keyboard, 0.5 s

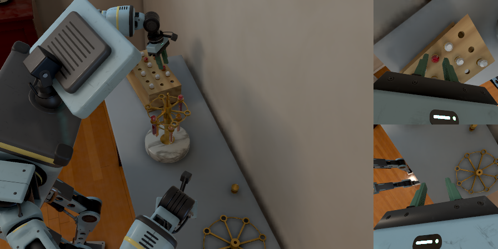R 15 1000 561, 2 90 43, 100 1 -6, 46. L -58 1084 1351, 24 97 -11, -45 1 -89, 36. Base. Camera 1220, 3 74 67, 100 -5 0

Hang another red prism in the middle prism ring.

L> f13
